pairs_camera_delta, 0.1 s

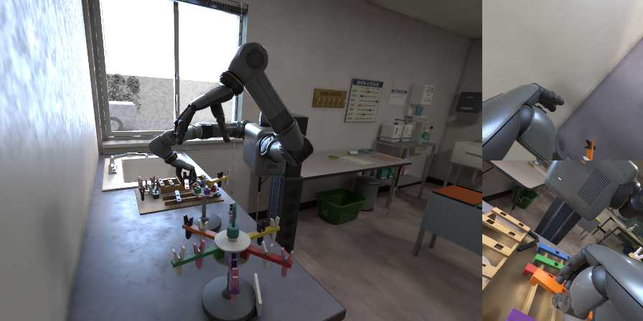R -262 106 1137, 0 95 30, 96 -9 27, 12, tips 16 33 123, 25 62 125, 6 62 124, -13 42 57. L -96 -59 609, -6 96 28, 97 -1 25, 96, tips 17 13 122, 29 -106 123, 6 -107 125, -18 -107 121. Base. Camera 535, 6 -96 -28

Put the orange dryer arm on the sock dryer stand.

R: position x=+5 y=-15 z=-25 rotation rx=-0.8 ry=+13.4 rz=+3.9 grip=-12 thumb thumb_x=+3 thumb_y=+24 thumb_z=-10 index index_x=-1 index_y=-13 index_z=-5 middle middle_x=+0 middle_y=-12 middle_z=-6 ring ring_x=+0 ring_y=-1 ring_z=+0 | L: position x=+0 y=+0 z=+0 | base forward=+0 left=+0 turn_left=+0.0
